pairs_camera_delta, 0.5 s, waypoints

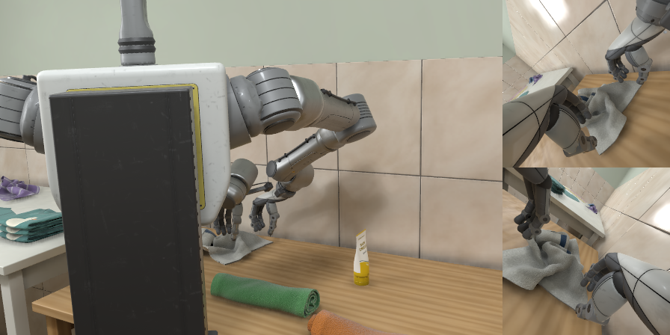R 40 196 1786, -4 96 26, -76 -20 62, 33, tips 15 26 134, 25 75 135, 6 75 135, -11 76 132. L -61 192 1648, 0 96 27, 45 24 -86, 33, tips 15 -26 134, 25 -75 135, 7 -75 136, -11 -76 131. Base. Camera 592, -5 -98 -19

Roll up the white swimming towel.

R: position x=+1 y=+37 z=+7 rotation rx=+0.0 ry=-0.2 rz=-0.1 grip=+1 thumb thumb_x=+0 thumb_y=+0 thumb_z=+0 middle middle_x=+0 middle_y=+0 middle_z=+0 | L: position x=+10 y=+31 z=+8 rotation rx=+1.1 ry=-6.7 rz=-1.1 grip=-1 thumb thumb_x=+0 thumb_y=+1 thumb_z=+0 index index_x=+0 index_y=-1 index_z=+0 middle middle_x=+0 middle_y=-1 middle_z=+0 ring ring_x=+0 ring_y=-1 ring_z=+0 | base forward=+0 left=+0 turn_left=+0.0
